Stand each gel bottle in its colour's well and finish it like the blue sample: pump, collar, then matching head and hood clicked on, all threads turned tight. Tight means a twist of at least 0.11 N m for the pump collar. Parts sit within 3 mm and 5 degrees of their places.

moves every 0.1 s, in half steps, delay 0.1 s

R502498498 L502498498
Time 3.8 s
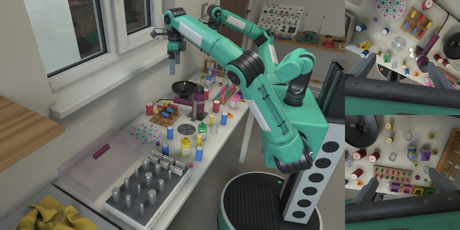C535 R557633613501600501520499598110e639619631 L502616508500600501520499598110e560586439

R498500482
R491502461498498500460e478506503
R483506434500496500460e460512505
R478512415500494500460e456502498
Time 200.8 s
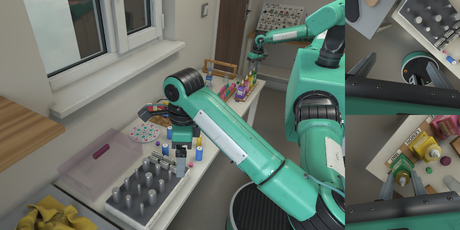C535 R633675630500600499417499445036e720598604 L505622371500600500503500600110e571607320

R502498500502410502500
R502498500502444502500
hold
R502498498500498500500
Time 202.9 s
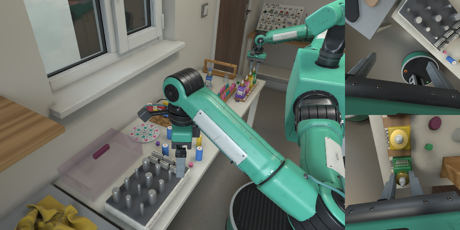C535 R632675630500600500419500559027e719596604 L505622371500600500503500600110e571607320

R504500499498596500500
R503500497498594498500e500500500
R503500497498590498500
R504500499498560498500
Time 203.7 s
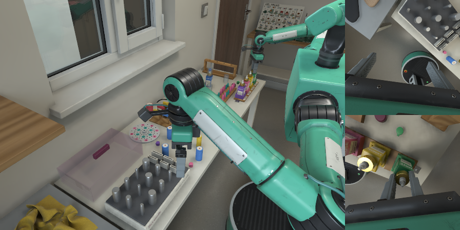C535 R633676630499600500493500600027e719595604 L505622371500600500503500600110e571607320

hold
hold
hold
hold
R500500500
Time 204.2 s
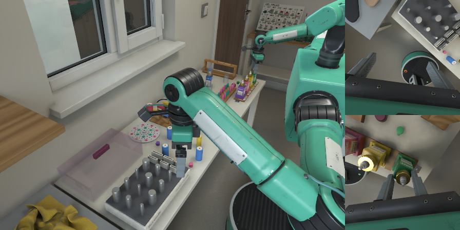C535 R633675630500600500494500600037e719595604 L505622371500600500503500600110e571607320

hold
hold
R502498500
R502486500
R502462500
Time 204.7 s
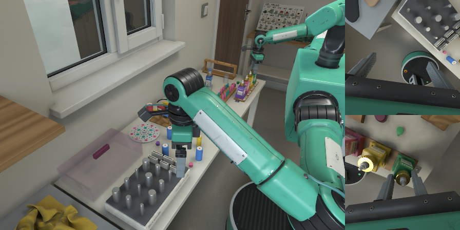C535 R633675630500600500494500600037e719595604 L505622371500600500503500600110e571607320

R494440499500498498500
R475424500501492494500e484520518
R452446499502488489496
R428494500501484485500
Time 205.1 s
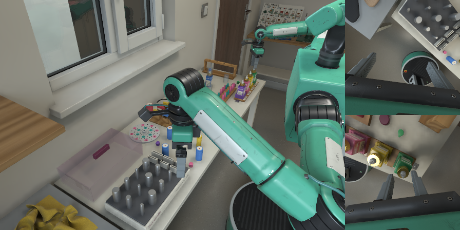C535 R629662630502600500490500600036e716598607 L505622371500600500503500600110e571607320

R421536504503482485500
R431554504503482487500
R453554501504484489500
R473548500504488491500
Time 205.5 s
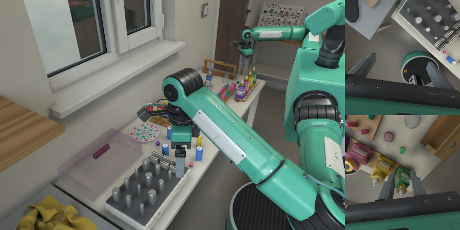C535 R613670631513599502478501598033e698614618 L505622371500600500503500600110e571607320

R487532499503492493500
hold
hold
R502498500
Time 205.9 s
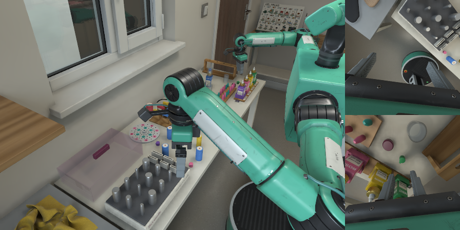C535 R611676631517598504474501596033e695617620 L505622371500600500503500600110e571607320

hold
R502502502500480502500
R500506502499446504500
R500508502497422507500
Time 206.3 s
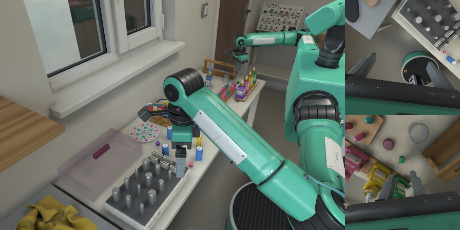C535 R611677631514599507456500590033e696616619 L505622371500600500503500600110e571607320

R500508502495412507500
R502508500495412505500
R500510500495414505500
R500510500495414505500
